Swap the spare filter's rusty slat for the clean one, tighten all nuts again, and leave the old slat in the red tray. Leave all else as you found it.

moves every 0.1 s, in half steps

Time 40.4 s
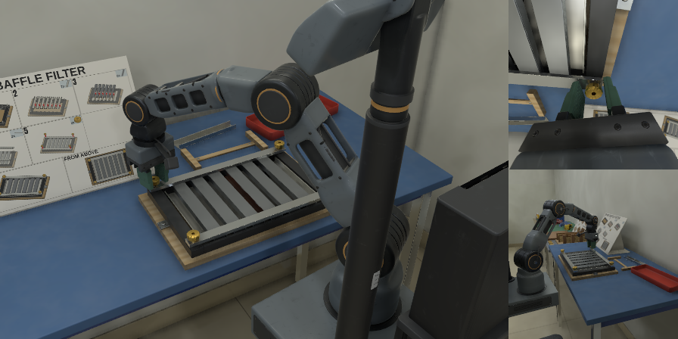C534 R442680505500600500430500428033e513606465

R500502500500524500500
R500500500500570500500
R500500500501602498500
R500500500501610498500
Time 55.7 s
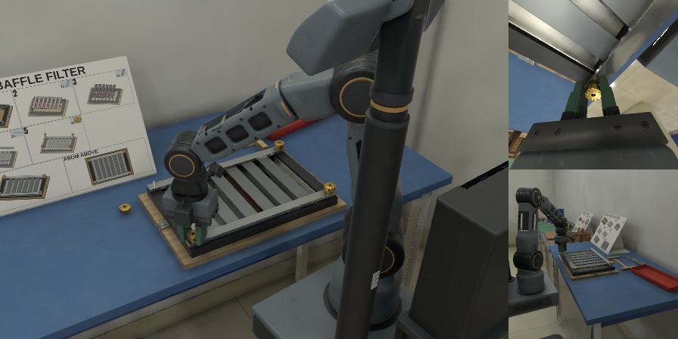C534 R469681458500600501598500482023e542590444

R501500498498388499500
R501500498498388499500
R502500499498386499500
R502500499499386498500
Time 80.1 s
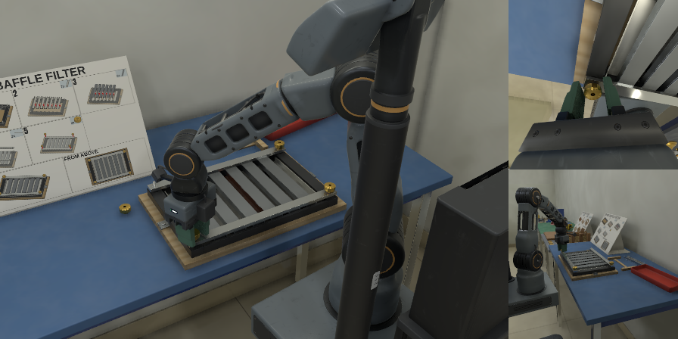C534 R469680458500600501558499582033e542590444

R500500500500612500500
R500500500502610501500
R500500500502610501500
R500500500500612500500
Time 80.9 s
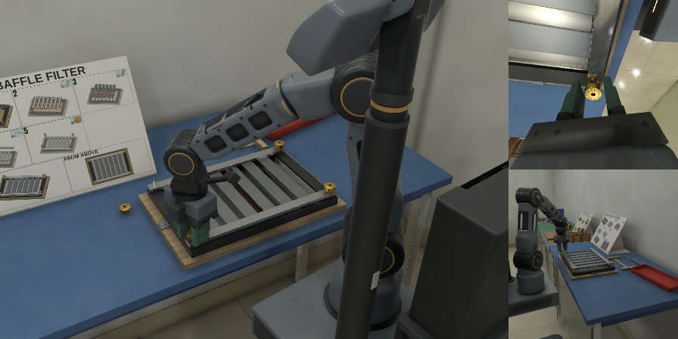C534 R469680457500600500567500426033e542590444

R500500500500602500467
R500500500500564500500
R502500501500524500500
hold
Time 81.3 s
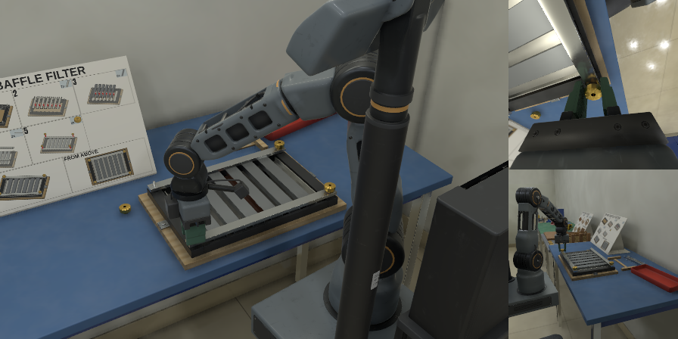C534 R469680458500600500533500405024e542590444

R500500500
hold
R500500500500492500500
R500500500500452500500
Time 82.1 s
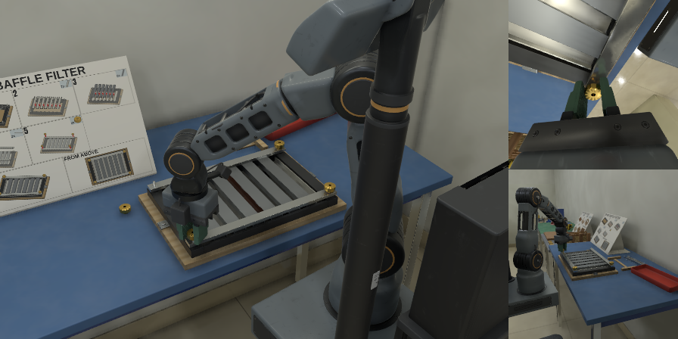C534 R469680458500600501594500465024e542590444

R500500500498388499500
R500500500498388499500
R500500500498388499500
R502500501498390499500
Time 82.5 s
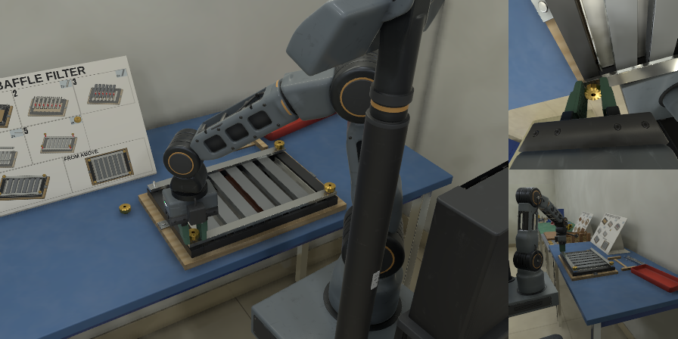C534 R469680458500600500593500538024e542590444

R502500501500390500500
R502500501500388500500
R502500501498388499500
R502500501498388499500
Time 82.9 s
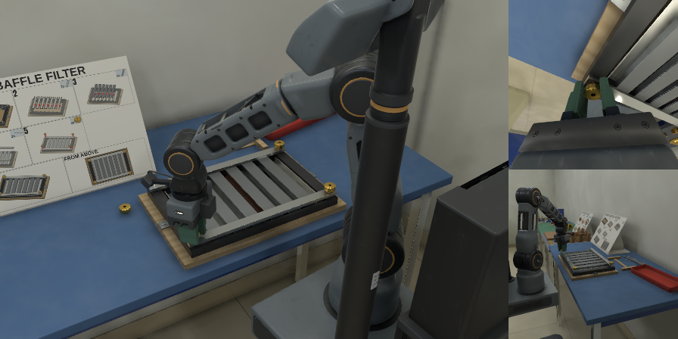C534 R469680458500600500524500597023e542590444

R502500501498388499500
R502500501498388499500
R502500501498388499500
R502500501498388499500
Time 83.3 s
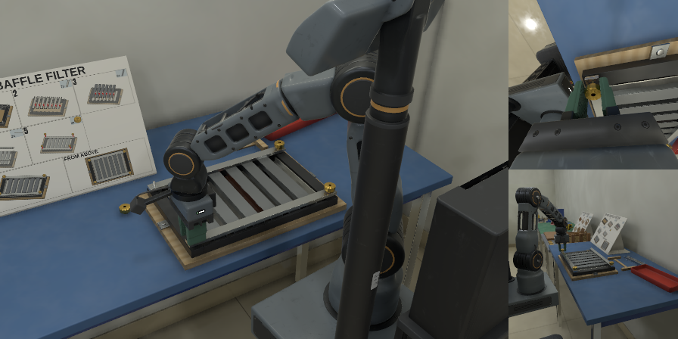C534 R469680457500600501452499588023e542590444

R502500501498390499500
R502500501498390499500
R502500501498388499500
R500500500498388499500
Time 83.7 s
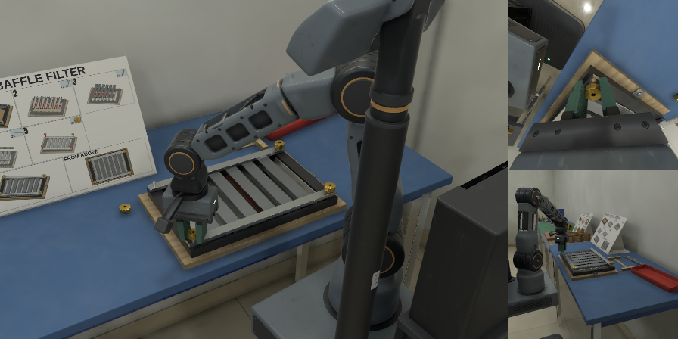C534 R469680457500600500401500512023e542590444

R500500500500388500500
R500500500500388500500
R500500500500388500500
R500496500500390500500
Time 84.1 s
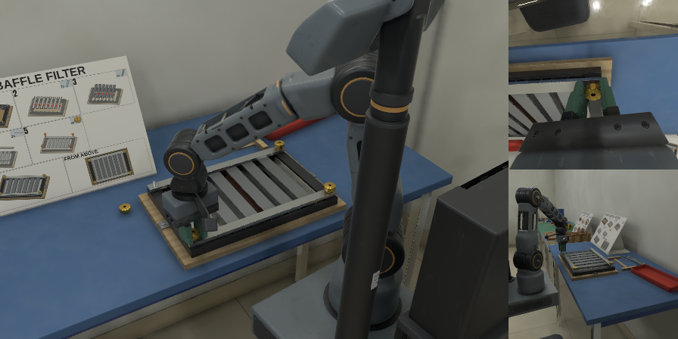C534 R469680457500600500425500433023e542590444

R500494500498396499500
R500494500498434499500
hold
hold
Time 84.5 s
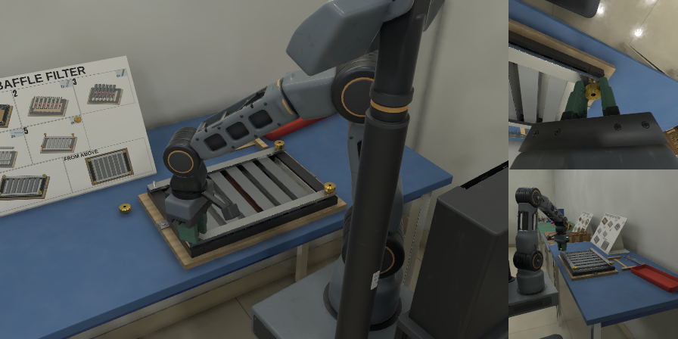C534 R469679457500600500457500410023e542590444

hold
R499490502
R500478500500504500500
R497474497500520500500
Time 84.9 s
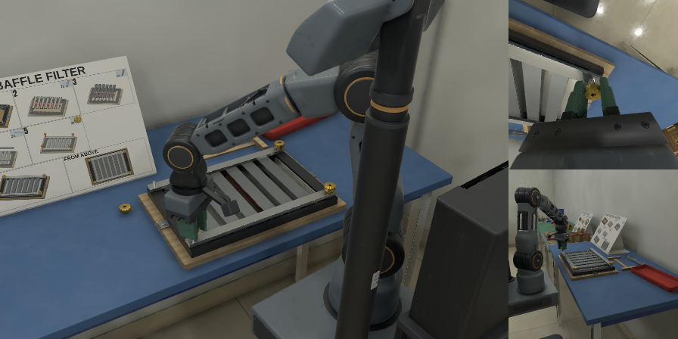C534 R469676457500600500454500411023e544590444

R491476495502542501500
R485486494502568501500
R482496491500584500500
R480500488500590500500
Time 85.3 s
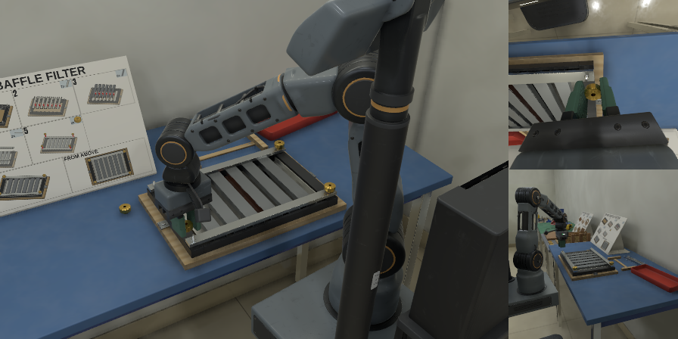C534 R466674456500600500420500440023e543590443

R480500488500592500500
R480498490500594500500
R480500490500594500500
R480500488502592501500
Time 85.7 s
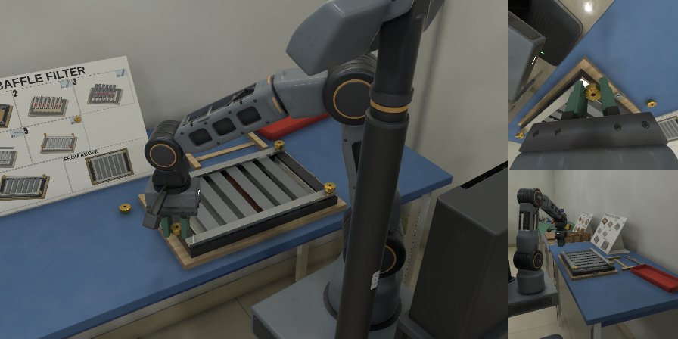C534 R461674453500600500401500515023e539591444

R480500488502592501500
R480500490500594500500
R480500490500594500500
R480500488500592500500
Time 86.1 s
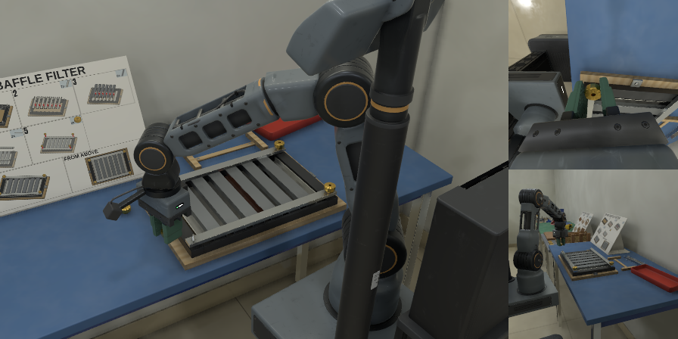C534 R457674451500600500435500576023e535592443

R480500488500592500500
R482504491502594501500
R482514491502590501500
R488544492500564500500
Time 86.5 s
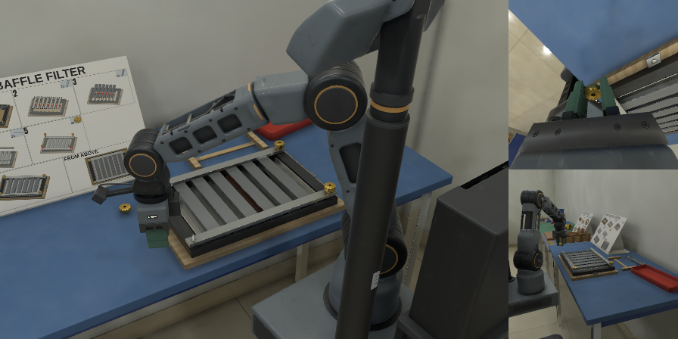C534 R453675449500600500490500599023e531593443

R493572496500536500500
R498574499499516502500
R500558500
R502540501500500500500
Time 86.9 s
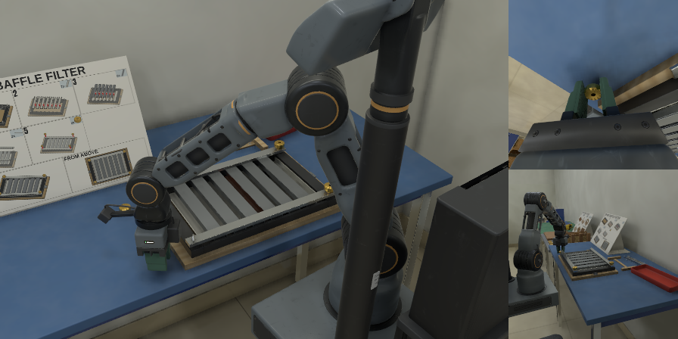C534 R452691448500600500507500600023e524596444

R502528501
R500514500
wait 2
R500502500500500500517
hold
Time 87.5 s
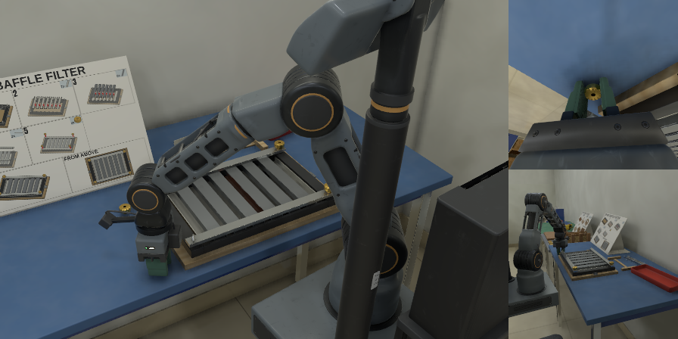C534 R452693448500600500506500600023e522597444

hold
hold
hold
hold
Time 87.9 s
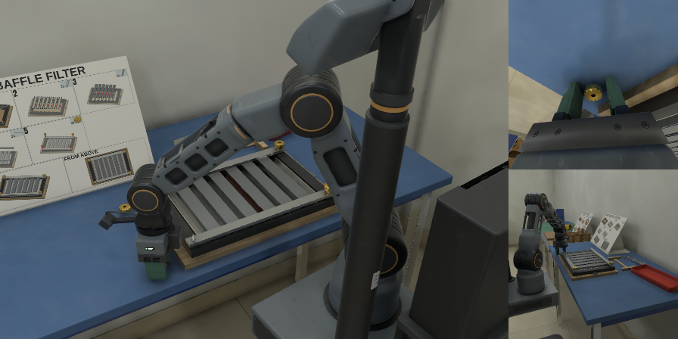C534 R452694448500600500506500600040e522597444

R500488500
R500468500
R500442500500500500504
R499418502500502500500
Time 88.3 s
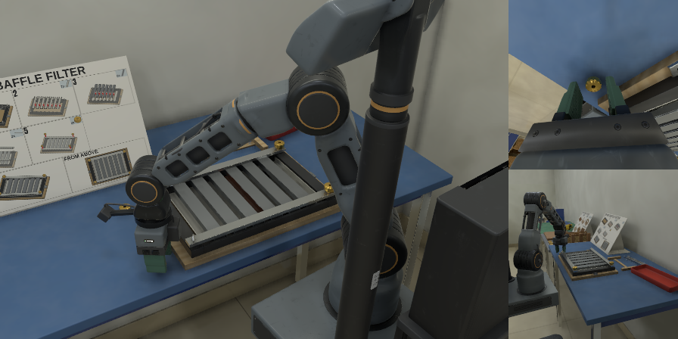C534 R452689448500600500506500600040e526595443

R514414508500520500500
R540426522500552500500
R561452534500578500500
R571480541501594498500
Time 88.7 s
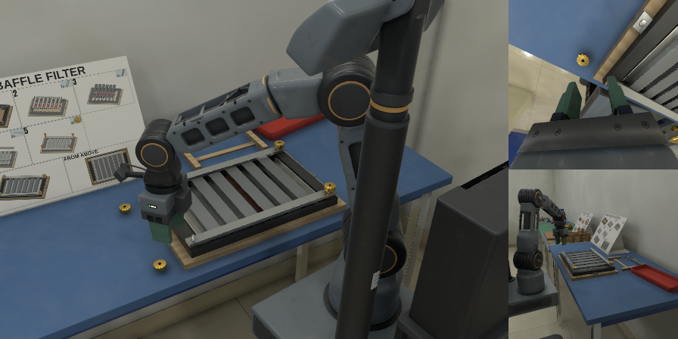C534 R458672451499600500532500595044e539591443

R575496542501600498500
R575500542502600499500
R577500543502600501500
R575502542500600500500
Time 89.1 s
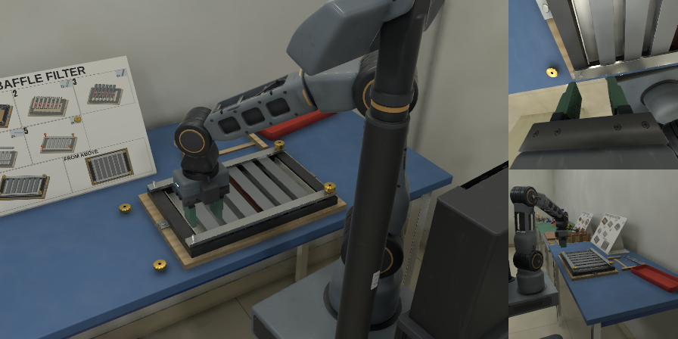C534 R476671462500600500592500539044e553589442

R575502544501600498500
R575500544501600498500
R577500543502600499500
R577500543502600499500
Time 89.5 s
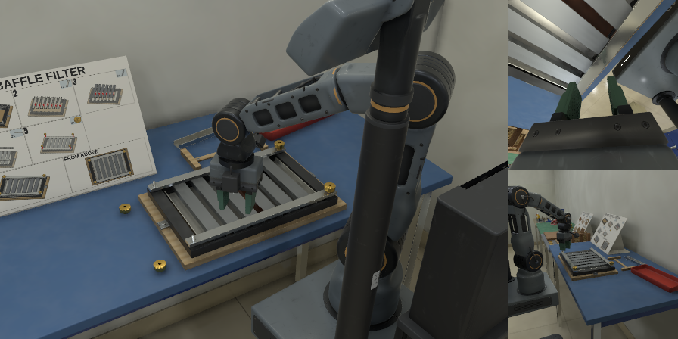C534 R493671471500600500593500464044e564590437

R575500542501600498500
R575500542501600498500
R575502544502600499500
R575502544502600499500
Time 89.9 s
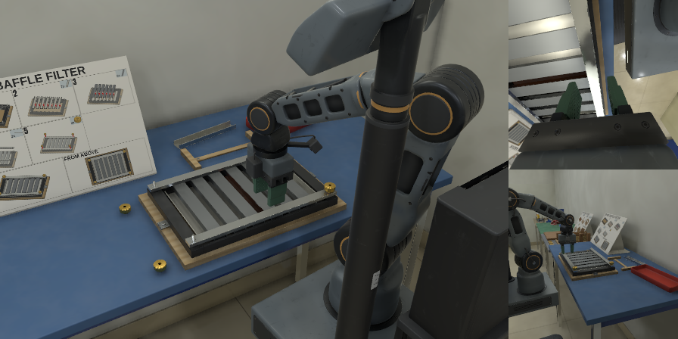C534 R510671481500600500543500410044e570591429

R575500542501600498500
R575500542501600498500
R575500544501600498500
R575500544502600499500
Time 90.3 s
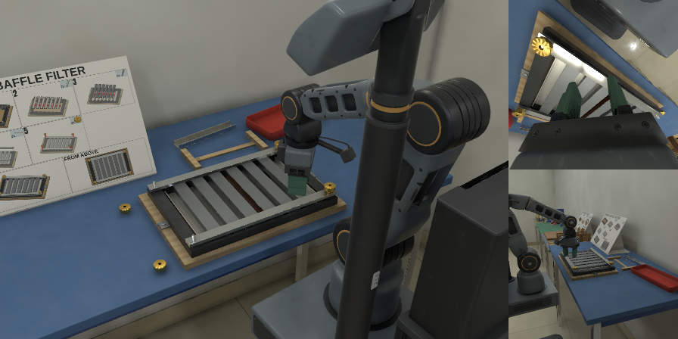C534 R526671490500600499469499405044e567592422

R573500544502596499500
R568500540501590498500
R555506532501572498500
R538518521501548498500
